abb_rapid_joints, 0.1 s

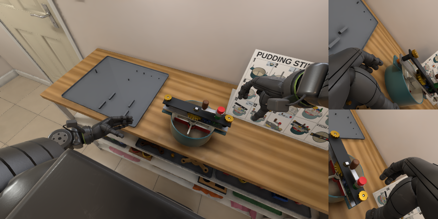R joints 132 45 -118 134 79 -52 65, 416 -77 294, 1 1 -100, 86 50 1, 56, tips 13 5 105, 20 74 105, 5 74 106, -9 34 55, -18 33 50. L joints -44 13 36 128 104 -58 30, 299 265 127, 29 -96 -3, -89 -28 36, 81, tips 13 10 103, 18 -89 104, 3 -90 105, -11 -90 102, -24 -88 86. Torso joints 780. Base. Camera 118 30 591, 54 24 -81, 41 -91 0
T_ROB_R: MoveAbsJ [132.4,45.4,-118.0,134.3,79.1,-52.1,64.7], vmax, fine, tool0;
T_ROB_R: g_MoveTo 55.7;
T_ROB_R: Set_thumb [12.6,5.3,104.5];
T_ROB_R: Set_index [19.9,73.7,105.5];
T_ROB_R: Set_middle [5.3,73.5,105.5];
T_ROB_R: Set_ring [-8.6,34.1,55.4];
T_ROB_R: Set_little [-18.3,32.6,50.1];
T_ROB_L: MoveAbsJ [-43.8,13.3,36.1,127.8,103.9,-58.1,29.6], vmax, fine, tool0;
T_ROB_L: g_MoveTo 80.6;
T_ROB_L: Set_thumb [12.6,10.4,103.3];
T_ROB_L: Set_index [17.7,-89.0,104.3];
T_ROB_L: Set_middle [3.3,-89.5,105.2];
T_ROB_L: Set_ring [-10.6,-90.1,102.1];
T_ROB_L: Set_little [-23.7,-87.9,85.7];
Set_torso [780.4];
Set_base [0.0,0.0,0.0];

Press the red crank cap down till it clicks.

T_ROB_R: MoveAbsJ [135.0,50.8,-118.1,138.6,81.5,-54.0,62.3], vmax, fine, tool0;
T_ROB_R: g_MoveTo 59.9;
T_ROB_R: Set_thumb [12.7,2.7,104.4];
T_ROB_R: Set_index [19.8,74.6,105.4];
T_ROB_R: Set_middle [5.3,75.7,105.5];
T_ROB_R: Set_ring [-8.6,34.1,56.0];
T_ROB_R: Set_little [-18.1,32.5,50.2];
T_ROB_L: MoveAbsJ [-43.7,13.4,36.0,127.7,103.7,-58.0,29.7], vmax, fine, tool0;
Set_base [0.0,0.2,0.0];
